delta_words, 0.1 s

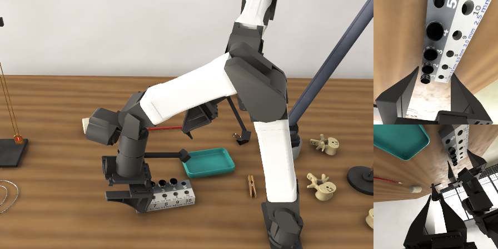R 30 542 730, -80 60 -6, -6 -17 -98, 18. L -72 665 612, -17 98 -4, 25 1 -97, 75. Camera 685, 3 59 81, 100 -5 0

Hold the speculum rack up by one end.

R right 0 tipaway 0 close 3 L right 1 down 3 tipaway 0
